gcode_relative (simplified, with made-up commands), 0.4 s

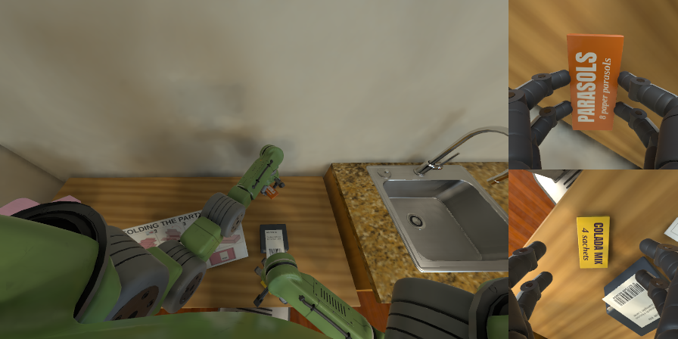R 156 -48 126, 0 0 -100, 57 82 0, 94, tips 19 -55 147, 18 55 147, -18 55 146, -18 -55 147. L 554 15 97, 0 0 -100, -75 66 0, 45, tips 19 31 146, 18 -30 146, -18 -30 146, -18 31 146. Base. Camera 105 11 855, 59 10 -80, 16 -99 0

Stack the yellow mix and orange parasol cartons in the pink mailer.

T1 G91 G1 X0.0 Y0.0 Z0.0 A0.0 B0.0 C0.0 S94.2
T2 G91 G1 X0.4 Y-0.3 Z24.1 A0.0 B0.0 C0.0 S29.7
